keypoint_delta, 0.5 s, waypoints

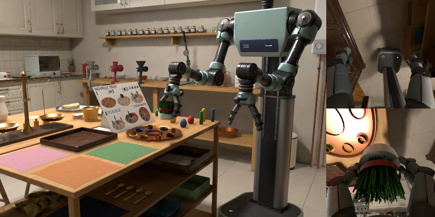R 23 306 1579, -21 95 -24, 74 0 -67, 82, tips 0 -53 146, 12 46 147, -12 47 147. L 356 314 1342, 0 100 0, -69 0 73, 126, tips 0 75 145, 12 -74 147, -12 -74 147. Base. Camera 1226, 0 18 98, 100 0 0

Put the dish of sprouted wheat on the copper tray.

R441555643514499520458499511t500517500i500486499m500486499 L500500500499500501499500501 B500500500
